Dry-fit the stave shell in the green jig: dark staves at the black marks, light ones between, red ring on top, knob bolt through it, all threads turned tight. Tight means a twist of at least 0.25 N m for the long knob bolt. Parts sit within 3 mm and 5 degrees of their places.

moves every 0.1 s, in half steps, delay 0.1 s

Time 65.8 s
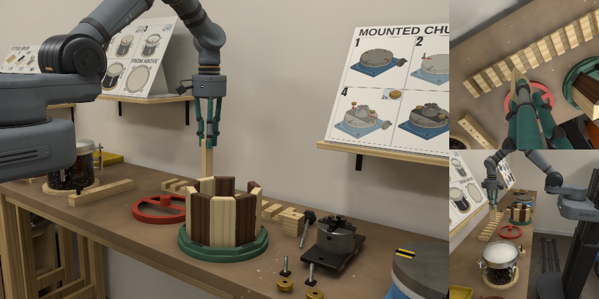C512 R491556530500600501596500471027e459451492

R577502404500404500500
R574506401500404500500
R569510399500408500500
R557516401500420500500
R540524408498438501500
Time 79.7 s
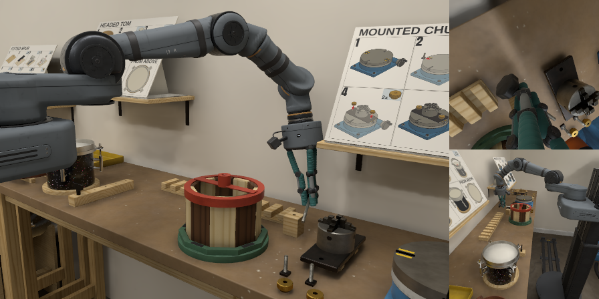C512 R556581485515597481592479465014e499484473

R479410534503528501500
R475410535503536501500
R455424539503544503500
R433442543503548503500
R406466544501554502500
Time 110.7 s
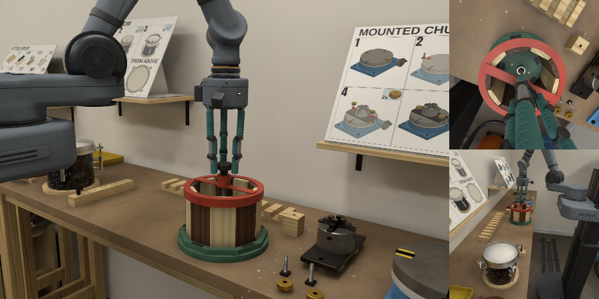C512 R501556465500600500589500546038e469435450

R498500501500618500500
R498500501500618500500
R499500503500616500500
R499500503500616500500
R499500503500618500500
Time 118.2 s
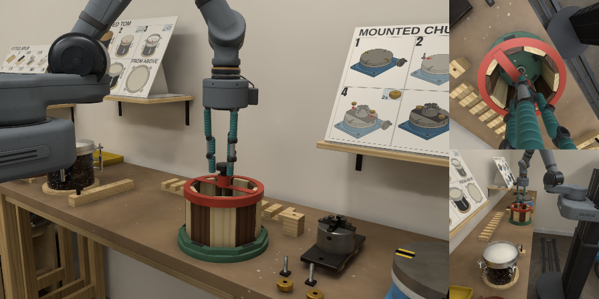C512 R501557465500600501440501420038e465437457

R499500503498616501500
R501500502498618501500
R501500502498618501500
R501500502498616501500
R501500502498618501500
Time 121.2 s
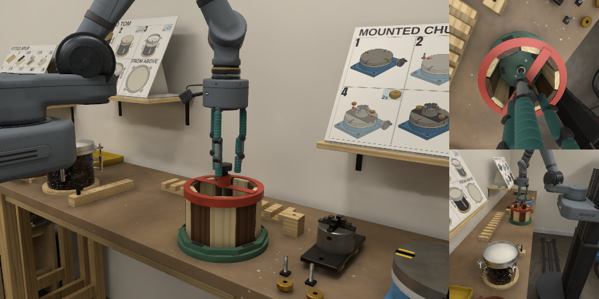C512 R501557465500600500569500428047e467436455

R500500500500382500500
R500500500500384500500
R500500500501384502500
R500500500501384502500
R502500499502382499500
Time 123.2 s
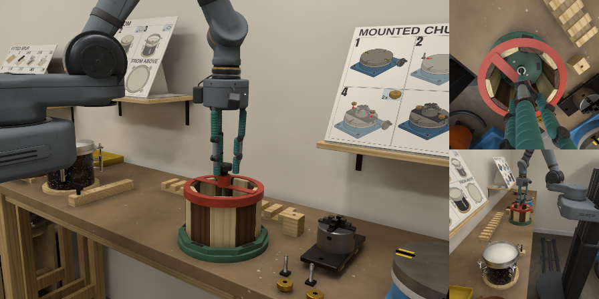C512 R501557465500600500570500571038e470436451

R498500501500614500500
R498500501500618500500
R498500501500618500500
R500500500498618501500
R500502500498618501500
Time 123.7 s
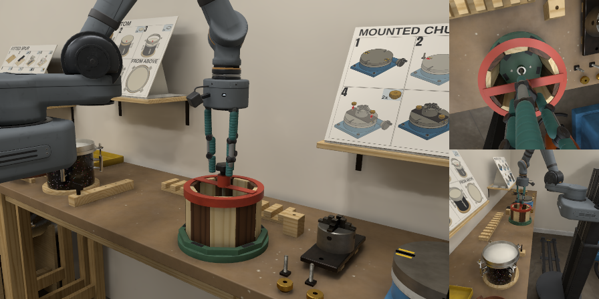C512 R501557465500600501598500480038e469436452

R498500501498616501500
R498502501497616499500
R498502501497618499500
R500502500498618501500
R500502500498616501500
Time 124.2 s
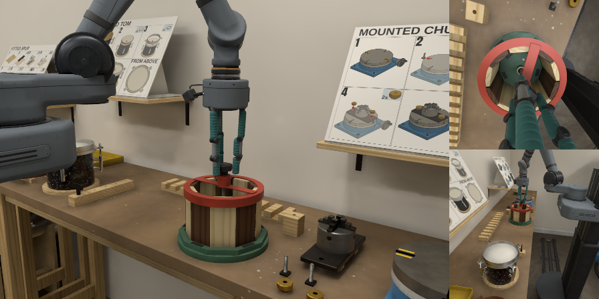C512 R501557465500600501525501403038e467436455

R500502500498616501500
R500502500498618501500
R500502500498618501500
R500502500498618501500
R500502500498618501500
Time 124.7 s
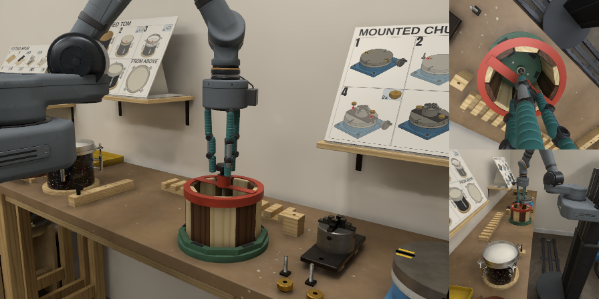C512 R501557465500600500424501435038e465438457

R500502500498618501500
R500502500498616501500
R500502500498616501500
R500502500498618501500
R498502501498618501500
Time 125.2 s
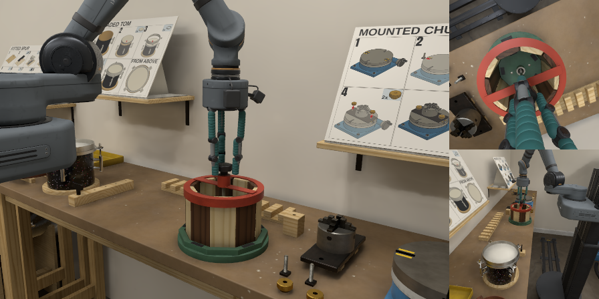C512 R501557465501600500408500540038e463439459

R498502501498618501500
R498502501498610501510
R498502501499568503509
R498502501499522503500
hold
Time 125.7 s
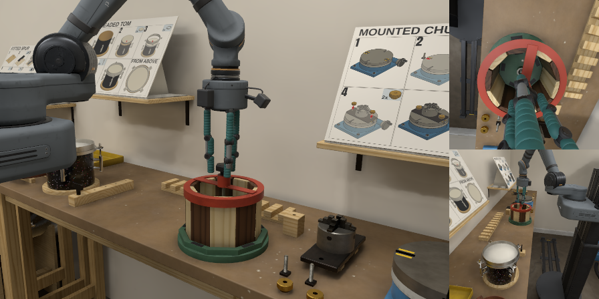C512 R501557465500600500471500596046e461441460

R502498499500492500500
R500498500500452500500
R500500500500406500500
R502500499500388500500
R502500499502384499500
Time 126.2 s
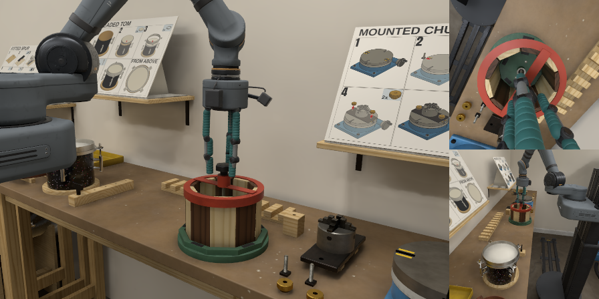C512 R501557465500600499431500572047e462440460

R500500500502384499500
R498500501502384499500
R500500500500386500500
R500500500501386502500
R500500500501384502500
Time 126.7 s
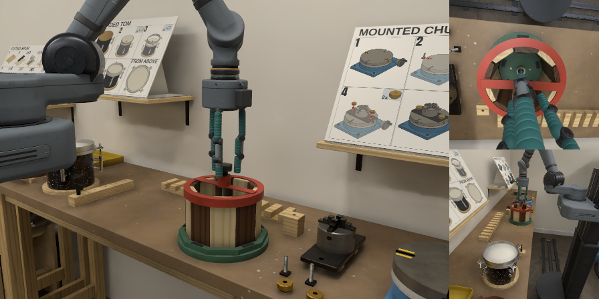C512 R501557465501600499404501471047e463439459

R502500499502384499500
R500500500502386499500
R500500500501386502500
R500500500501384502500
R500500500501386502500
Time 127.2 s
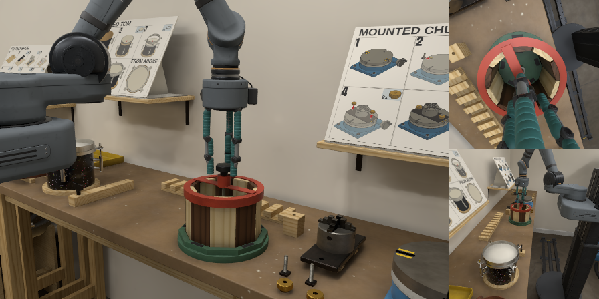C512 R501557465500600500483500402047e465437457

R500500500503386501500
R500500500503384501500
R500500500500384500500
R500500500500386500500
R500500500501386502500
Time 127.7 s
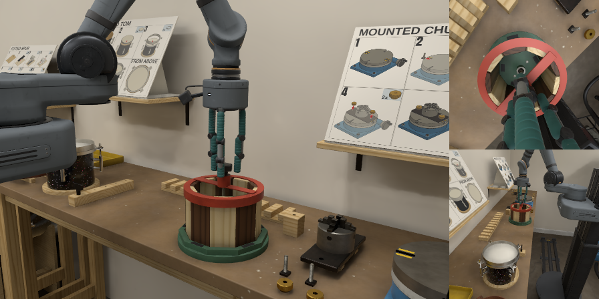C512 R501557465500600500580500440047e467436455

R500500500503386501500
R499500498503384501500
R499500498500384500500
R500500500500386500500
R500500500501394502500
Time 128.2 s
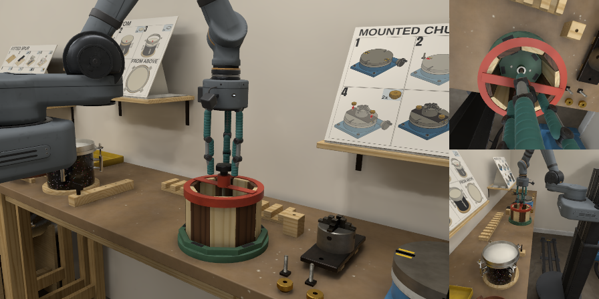C512 R501557465500600500590500544047e469436452

R500500500501434502500
R500500500500478500500
hold
hold
R500500500500502500481
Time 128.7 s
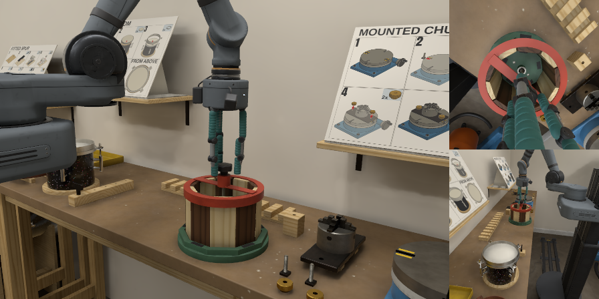C512 R501557465500600499565501576047e470436451

hold
hold
hold
hold
hold
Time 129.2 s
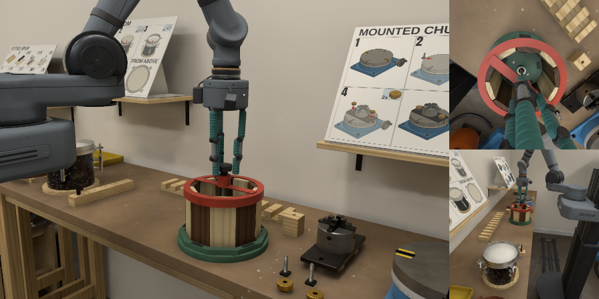C512 R501557465500600499565501576038e470436451

R500500500500526500500
R500500500500572500500
R500500500500604500500
R500500500500616500500
R500500500500616500500
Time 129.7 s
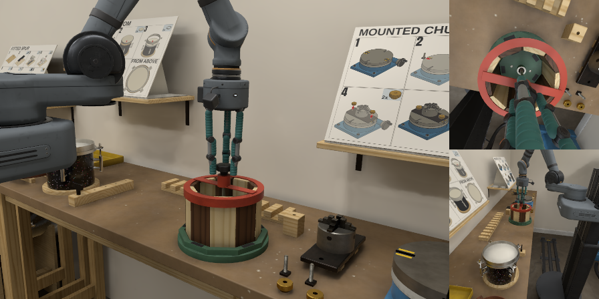C512 R501557465500600500596500527038e470436452

R500500500499616498500
R500500500499616498500
R500500500498614501500
R500500500498616501500
R500500500498616501500
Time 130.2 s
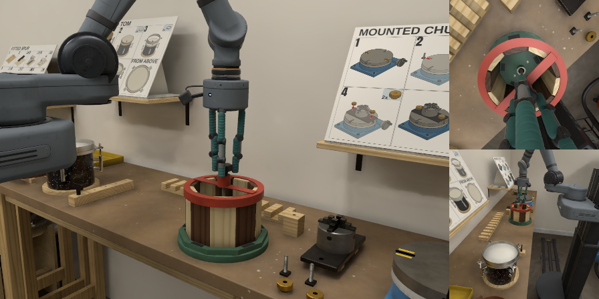C512 R501557465500600501567500426038e468436454

R498500501498616501500
R498500501498614501500
R498500501498616501500
R498500501498616501500
R498500501498616501500
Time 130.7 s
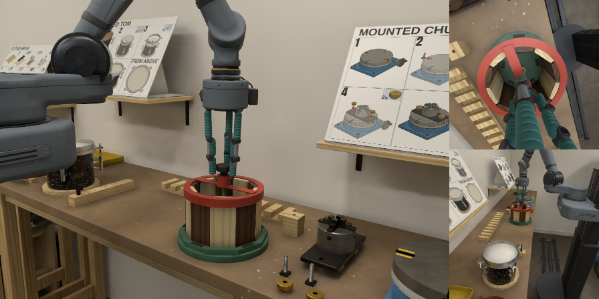C512 R501557465500600501464501407038e466437456

R498500501498616501500
R498500501498616501500
R498500501498616501500
R498500501498616501500
R498500501498616501500
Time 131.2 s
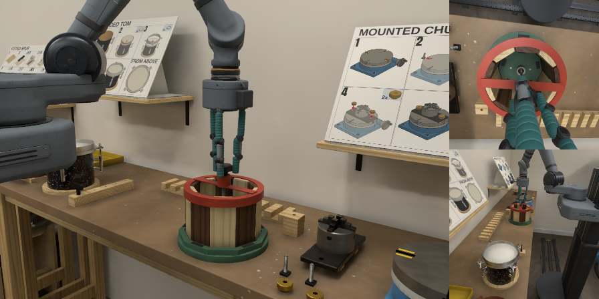C512 R501557465501600501400501490038e464438458

R498500501498616501500
R499500503499616503500
R499500503499618503500
R501500502498620501500
R498500501498594501500
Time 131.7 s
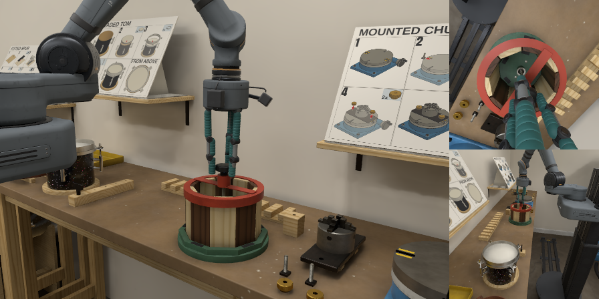C512 R501558465500600500455500589039e462441460

R498500501498546501500
R499500503500514500500
hold
hold
R501500502500502500512
hold
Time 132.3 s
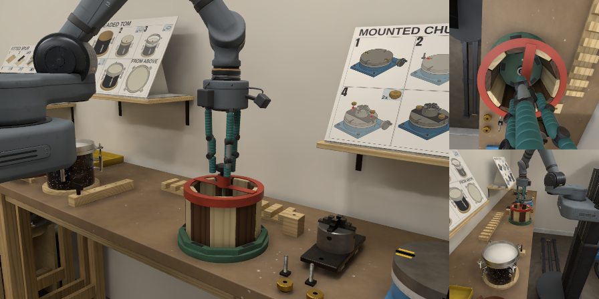C512 R501558465500600499473500596038e461441460

R500500500
hold
hold
hold
R500488500500500500530
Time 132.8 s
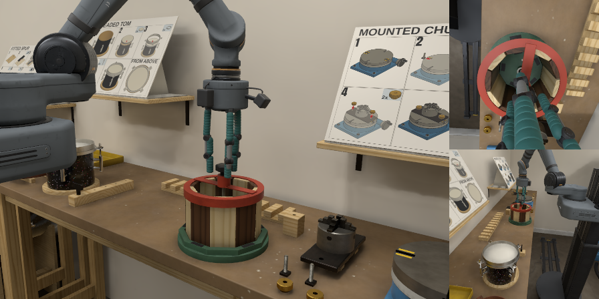C512 R501558465500600499474500597050e461441460

R500466500
R499444498
R495428491
R488420485
R483422479
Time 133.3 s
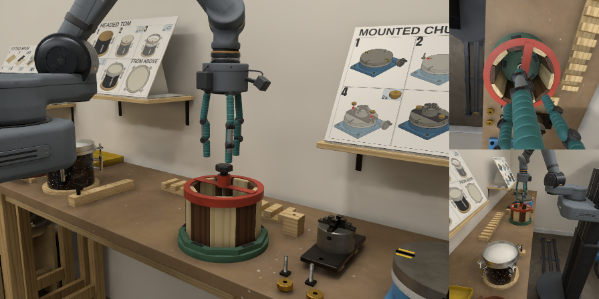C512 R500546464500600500474501597069e455436459

R483434477501500502500
R486450480
R491470486
hold
R499498498
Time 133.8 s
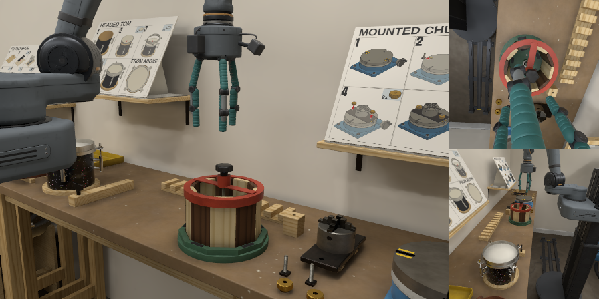C512 R496530459500600500474500597080e444431455

hold
hold
hold
hold
hold
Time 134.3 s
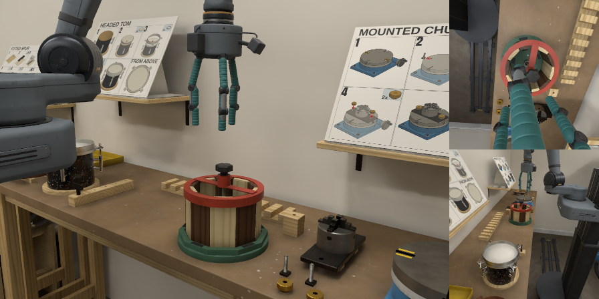C512 R496530459500600500474500597080e444431455

hold
hold
hold
hold
hold
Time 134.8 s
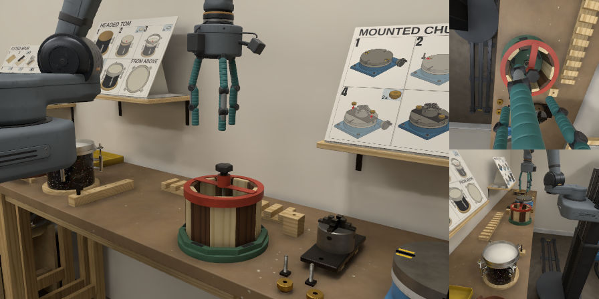C512 R496530459500600500474500597080e444431455

done
